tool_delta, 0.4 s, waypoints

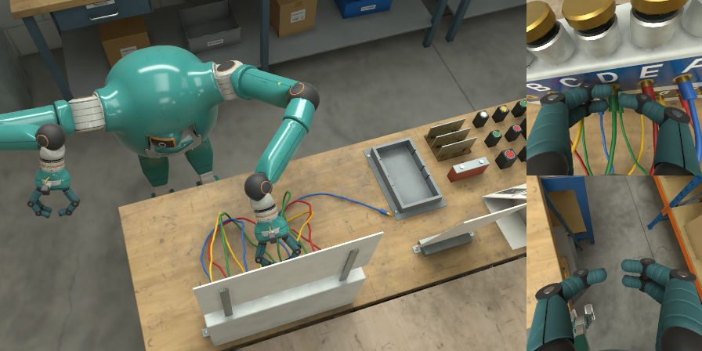R -571 1291 612, -13 82 -56, -98 -18 -4, 18, tips 0 -18 129, 12 17 131, -12 17 130. L 56 1318 470, 28 67 -69, -96 20 -20, 9, tips 0 14 128, 12 -10 130, -12 -15 130. Base. Camera 2390, 0 87 50, 100 0 0

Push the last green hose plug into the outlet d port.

R500500500500500500501t500500501i500500500m500500500 L493500476499501501511t500507502i500493501m500498500 B500500500
